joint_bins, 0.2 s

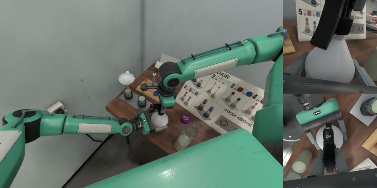R joints 106 55 -116 135 87 -74 0, 400 -221 187, -1 0 -100, 98 -18 -1, 21. L joints 67 11 -115 99 101 14 143, 398 -230 75, 0 -98 -22, -100 0 0, 91. Torso joints 630. Base. Head -18 49. Camera 129 -26 668, 62 -20 -76, -31 -95 0

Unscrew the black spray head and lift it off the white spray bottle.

128 128 130 129 127 126 53 0 128 128 128 128 128 128 128 202 128 128 128 128 128 128
